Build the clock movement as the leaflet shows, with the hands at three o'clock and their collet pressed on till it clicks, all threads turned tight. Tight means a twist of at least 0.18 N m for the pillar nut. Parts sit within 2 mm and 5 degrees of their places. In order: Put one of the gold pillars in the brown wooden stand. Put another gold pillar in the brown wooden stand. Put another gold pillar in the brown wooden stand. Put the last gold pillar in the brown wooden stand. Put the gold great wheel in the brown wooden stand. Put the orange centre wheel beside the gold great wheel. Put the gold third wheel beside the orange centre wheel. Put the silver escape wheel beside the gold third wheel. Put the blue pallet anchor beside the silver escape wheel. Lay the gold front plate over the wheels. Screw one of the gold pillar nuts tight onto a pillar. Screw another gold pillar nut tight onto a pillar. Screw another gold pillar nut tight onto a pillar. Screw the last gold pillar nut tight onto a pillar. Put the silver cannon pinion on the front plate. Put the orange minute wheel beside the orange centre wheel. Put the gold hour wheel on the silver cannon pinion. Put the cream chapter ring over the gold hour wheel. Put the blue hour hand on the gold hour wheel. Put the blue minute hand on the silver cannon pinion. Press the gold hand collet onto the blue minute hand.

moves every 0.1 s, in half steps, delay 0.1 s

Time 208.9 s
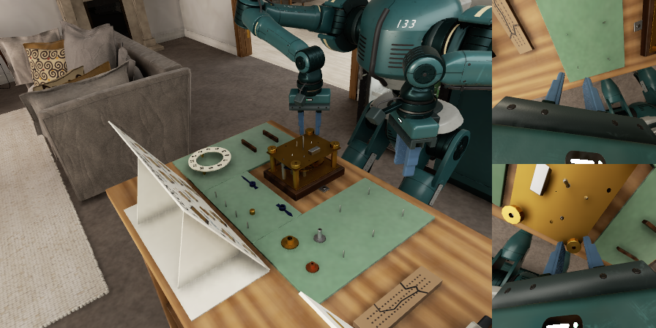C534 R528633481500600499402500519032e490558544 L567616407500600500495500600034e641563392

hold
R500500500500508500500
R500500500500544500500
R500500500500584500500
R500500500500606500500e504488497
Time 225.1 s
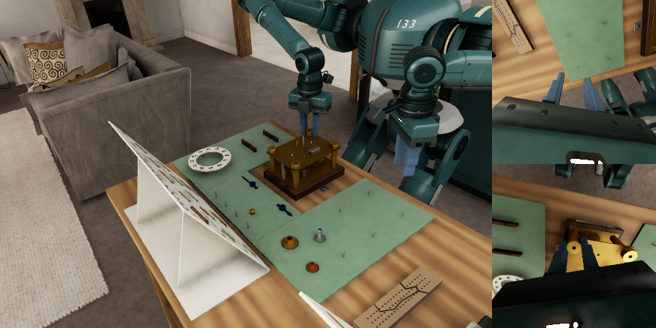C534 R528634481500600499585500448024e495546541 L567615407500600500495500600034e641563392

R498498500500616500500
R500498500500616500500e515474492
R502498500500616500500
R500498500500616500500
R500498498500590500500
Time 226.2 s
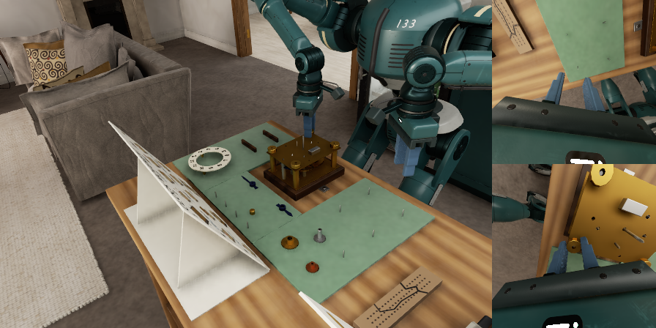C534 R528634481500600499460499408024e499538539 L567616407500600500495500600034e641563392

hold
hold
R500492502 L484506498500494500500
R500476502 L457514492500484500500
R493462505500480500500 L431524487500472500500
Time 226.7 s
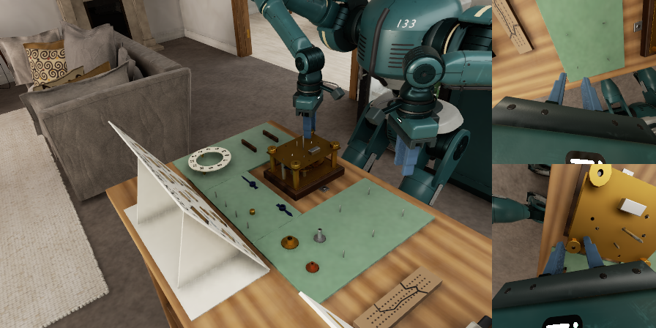C534 R528633481500600500459499409034e500538539 L566616407500600500493500600028e640563391

R484458514500446500500 L417530483500466500500e417490499
R475460525500420500500 L410534482500464500500
R468468532500412500500 L410534482498462500500
R465474536500412500500e482512562 L412540482498462500500
R465478538500412500500e486512561 L413544483500464502500
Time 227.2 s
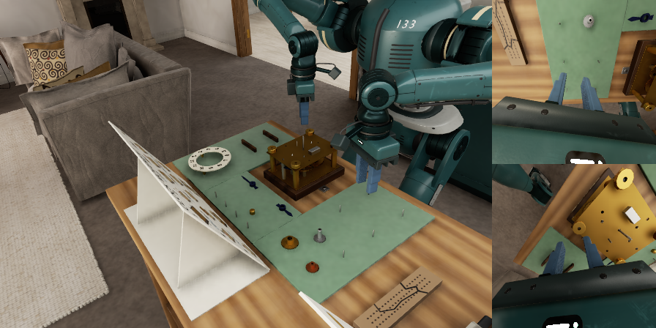C534 R524624485499600499499499400034e497538550 L547623404500600501468500595028e619562392

R463478538500410500500 L417552483500462502500
R461480537502410500500 L423558486500462502500
R461482537502412500500 L439562488498466502500
R461484539500412500500 L461560491498472502500
R463486540500412500500e497522558 L480544495500480500500
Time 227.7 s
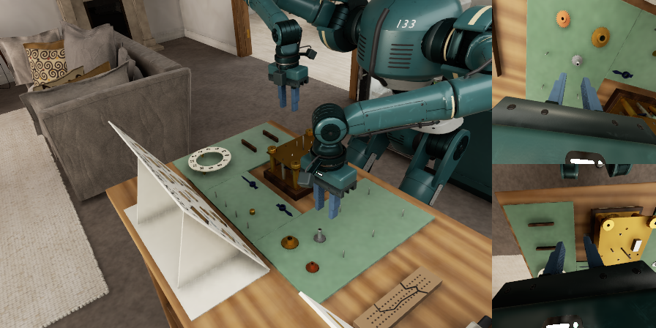C534 R513618496499600500576500435034e493543566 L524637400500600500436500577028e598568396

R461486539500410500500e501518555 L492522499
R461488537500412500500e502522551 L498504500500498502500
R461488539500412500500e503524551
R460490541500410500500e506524549
R459490539500412500500e506522545 L500500500
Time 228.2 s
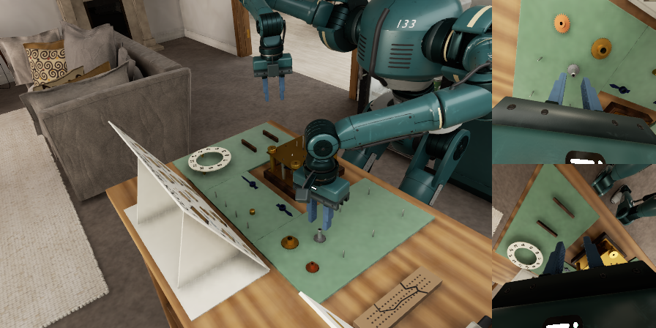C534 R503614506500600499600500510034e493550581 L522643399500600500429500571028e595571398

R459492539502412500500e507522541
R459494539500410500500e509522539
R461498539500412500500e509524537
R460500541500412500500e510522534
R463508538500414500500e510522532
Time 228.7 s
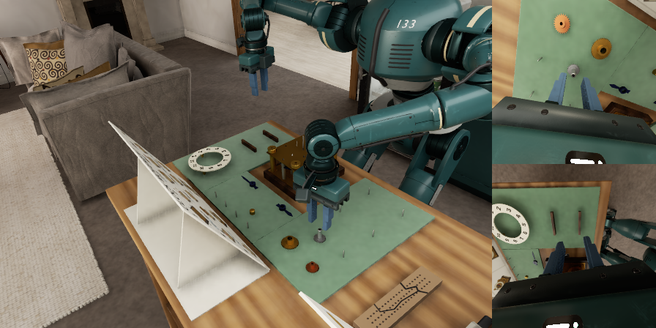C534 R492612517500600500562500578034e496556593 L522643399500600500429500571028e595571397

R468518532500420500500e507522523
R479520521500440500500e504518515
R491512509500470500500
hold
hold
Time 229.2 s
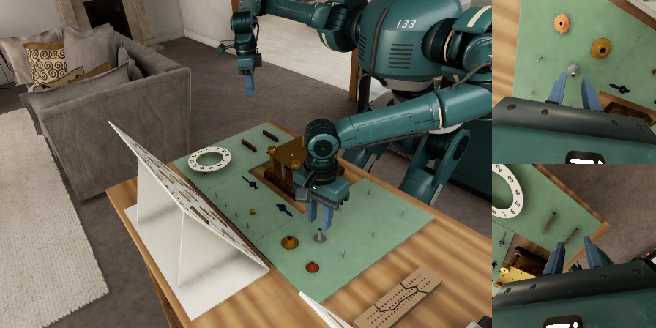C534 R485616524500600500509500600034e497561599 L522643399500600500429500571028e595571397

hold
L500512500
L500524500
L500530500
L500528500
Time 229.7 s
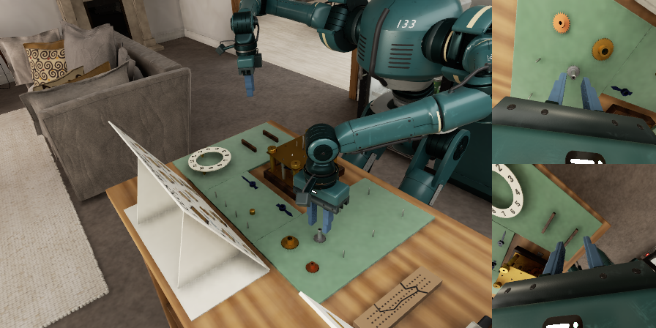C534 R485616524500600500509500600034e497560599 L522646399500600500429500571028e595573398

L500524500
L500516500
L500508500
hold
hold
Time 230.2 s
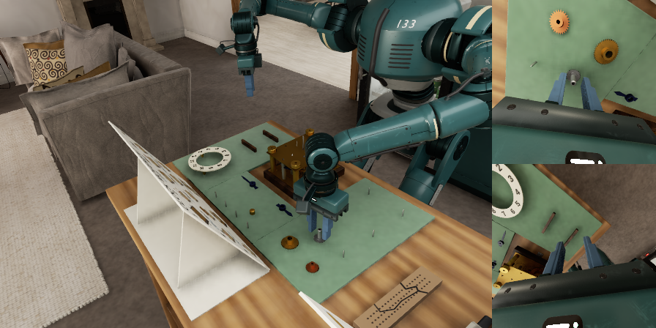C534 R485616524500600500509500600034e497560599 L522651399500600500429500571028e594575398

hold
L500500500500500500472
hold
hold
hold
hold
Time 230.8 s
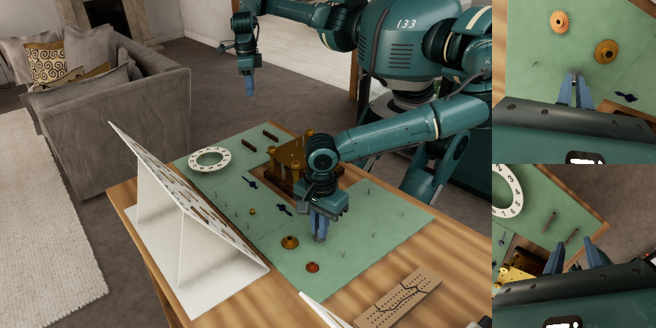C534 R485616524500600500509500600034e497560599 L522651399500600500429500571009e594575398

hold
L500494500
L500480500
L500458514500502500500
L499438540500504500500
L497428566500506500500e495454505
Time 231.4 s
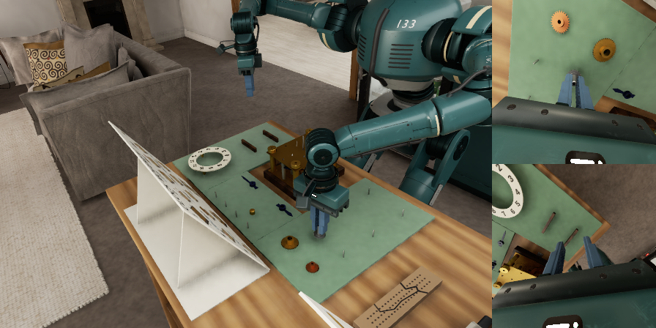C534 R485616524500600500509500600034e497560599 L522647400500600500430500571009e595573398

L497430582500508498500
L496438590500508498500
L496444594500506500500
L498450595500506500500
L498450596502508500500
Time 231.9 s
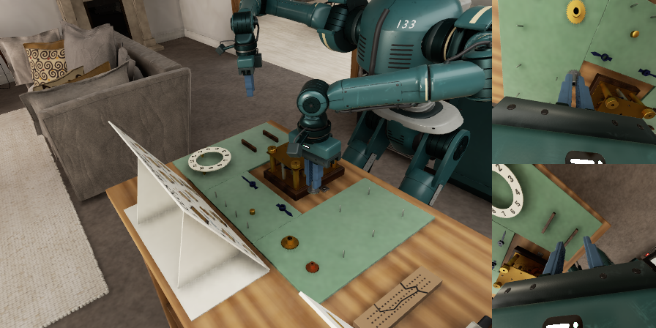C534 R485616524500600500509500600034e497561599 L521630421500600499434500575009e593563400

L497454598502508498500
L497456600500508500500
L497460602500508500500e461466537
L497466604500508500500
L496482590500506500500
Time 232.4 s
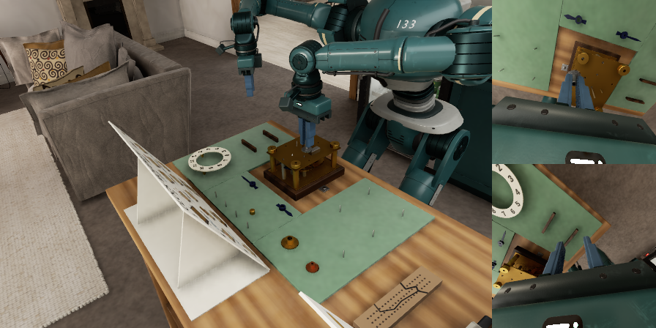C534 R485616524500600500509500600034e497561599 L521618447500600499440500580009e585555407

L499502570502504500500
L498510544502504500500
hold
L499502504
hold
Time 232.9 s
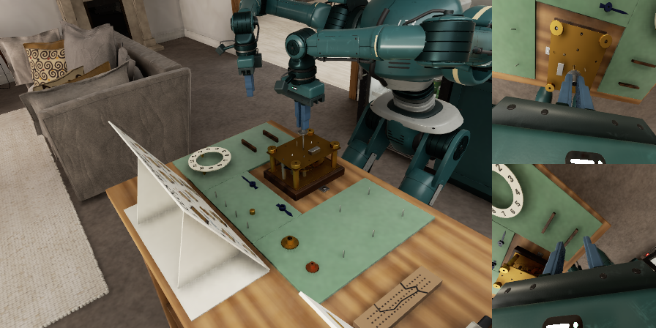C534 R485616524500600500509500600034e497561599 L521617463500600500443500582009e578553414

L500500500
L500502500
L500506500
L500514500
L500520500
L500520500
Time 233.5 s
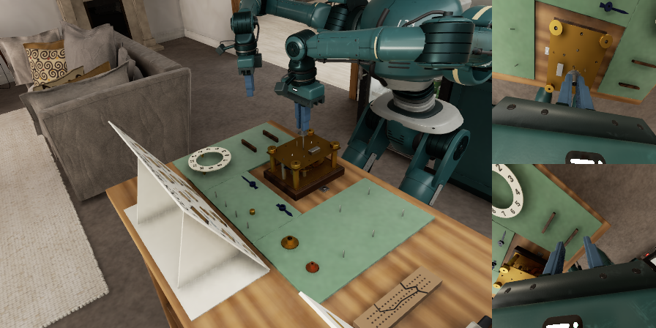C534 R485616524500600500509500600034e497561599 L521618463500600500443500582009e577554414

hold
hold
hold
L500514500
L500528500
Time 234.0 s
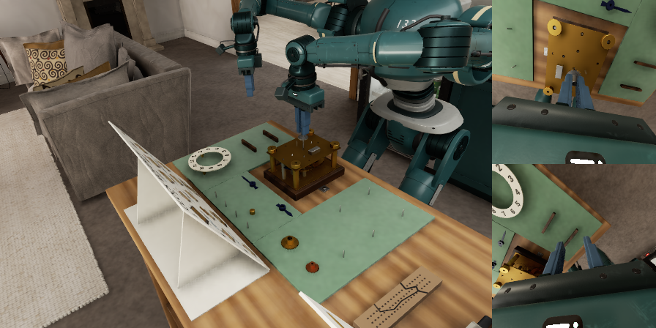C534 R485616524500600500509500600034e497561599 L521621463500600500443500582009e577555414

L500538500
L500538500
L500532498
L500522500
L500512500
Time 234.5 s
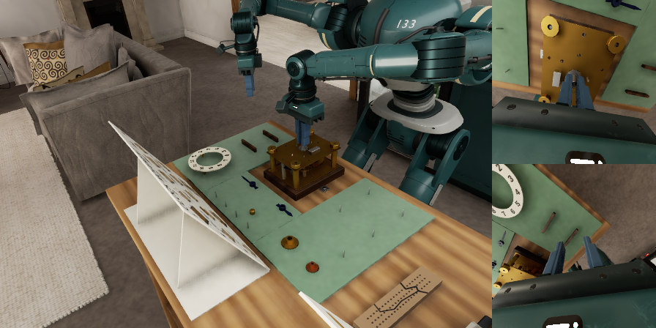C534 R485616524500600500509500600034e497561599 L521629463500600500443500582009e576560413

hold
hold
L500504500500500498510
hold
hold
hold
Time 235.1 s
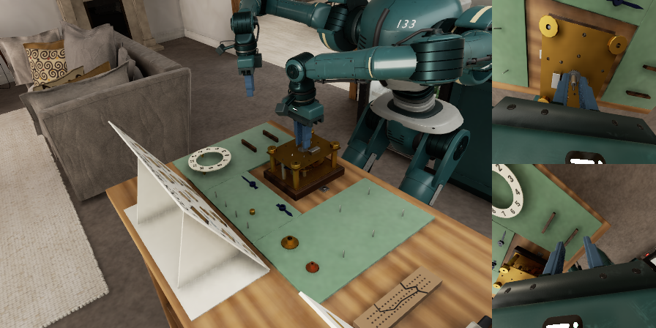C534 R485616524500600500509500600034e497561599 L521631463501600500443501582019e575560413

L500480500
L500446500
L499434478500494502500e521462493
L496450437498484502500
L494478404498478502500
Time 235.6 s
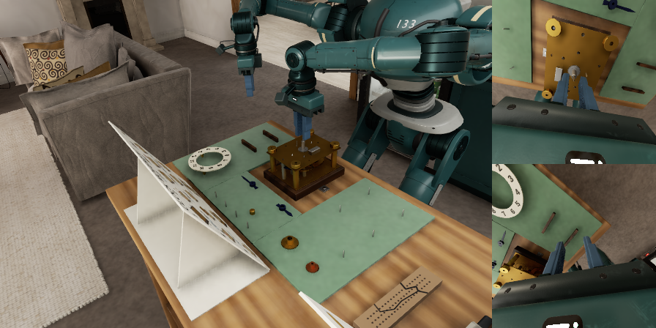C534 R485616524500600500509500600034e497560599 L521622461500600500442500581019e577556413

L494500388496474499500
L493516384496474501500
L493524386496474501500
L494528388496476501500
L492530388496476501500
